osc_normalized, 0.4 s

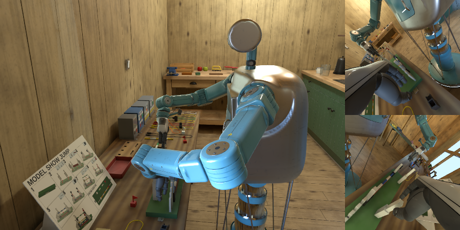R 428 -131 183, 0 0 -100, 0 100 0, 16, tips 15 25 124, 15 69 126, 7 43 73. L 370 261 162, 0 0 -100, 10 99 0, 25, tips 16 -27 124, 22 -67 126, 4 -67 125. Base. Camera 208 1074 725, 14 -94 -30, -99 -14 -1

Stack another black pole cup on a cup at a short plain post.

[0.071, -0.031, 0.161, 0.008, -0.076, 0.110, 0.66, 0.000, 0.000, 0.000, 0.000, 0.000, 0.000, 0.000, 0.000, 0.000, 0.000, 0.000, 0.000, 0.000, 0.000, 0.000, 0.47, 0.000, 0.000, 0.000, 0.000, 0.000, 0.000, 0.000, 0.000, 0.000, 0.000, 0.000, 0.000]
